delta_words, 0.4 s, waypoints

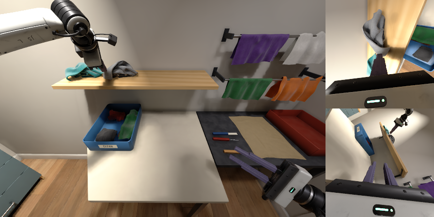R 278 392 222, -74 0 68, 34 -87 36, 29. L -289 171 538, -21 70 68, 26 71 -66, 0. Base. Head 0 38. Camera 576, 0 61 79, 100 0 0

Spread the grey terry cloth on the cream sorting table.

R away 1 L left 6 down 20 away 30 cw 2 tipleft 2 open 1
